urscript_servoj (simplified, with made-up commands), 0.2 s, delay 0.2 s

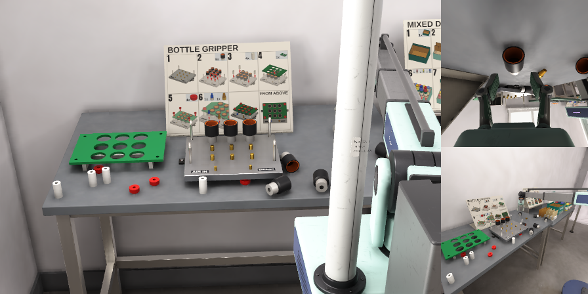R joints 10 85 258 258 25 -109 48, 931 -69 70, -33 47 -82, -82 -58 0, 61. Torso joints 698. Camera -847 385 923, 88 -2 -48, -4 -100 -3
servoj([0.1823, 1.4775, 0.258, 0.258, 0.4404, -1.9100, 0.8312])
rq_move(92)
set_torso([0.698])

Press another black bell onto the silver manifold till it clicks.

servoj([0.1824, 1.4697, 0.258, 0.258, 0.4369, -1.9025, 0.8275])
